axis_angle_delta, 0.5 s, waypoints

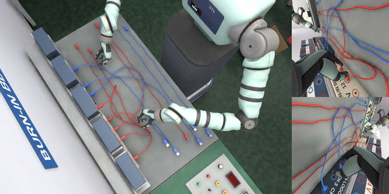R 526 -194 77, 73 -20 -65, 7 97 -21, 12, tips 14 22 104, 13 57 105, 6 36 58. L 535 193 77, 72 19 -67, -9 98 18, 12, tips 13 -22 104, 13 -56 105, 5 -36 61. Base. Camera 607 311 1094, -16 -20 -97, -81 58 1

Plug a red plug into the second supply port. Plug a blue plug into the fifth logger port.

right position: -10.8 -10.0 0.0; rotation: 0.00 -0.02 -1.00 35.3; gripper: 1.3; thumb: 0.0 -0.1 0.0; index: 0.0 0.1 0.0; middle: 0.0 0.1 0.3
left position: -8.4 9.4 0.1; rotation: 0.01 0.05 1.00 34.1; gripper: 1.1; thumb: 0.0 0.1 0.0; index: 0.0 0.0 0.0; middle: 0.1 0.0 0.1
base: 0.0 0.0 0.0
